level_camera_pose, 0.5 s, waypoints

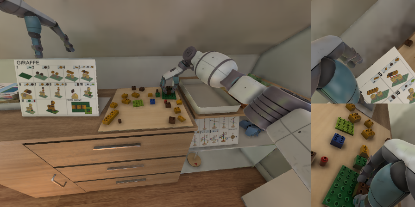R 93 357 637, -1 100 -1, -100 -1 7, 26, tips 22 34 153, 30 79 155, 6 81 154. L -437 82 505, 0 100 0, -20 0 -98, 119, tips 21 14 152, 30 -130 154, 6 -130 154. Base. Camera 1250, 0 59 80, 100 0 0
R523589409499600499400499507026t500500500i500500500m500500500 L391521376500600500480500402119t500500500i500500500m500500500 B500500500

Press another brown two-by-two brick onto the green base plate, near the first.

R523591409499600499400499507011t504530490i499479493m500491496
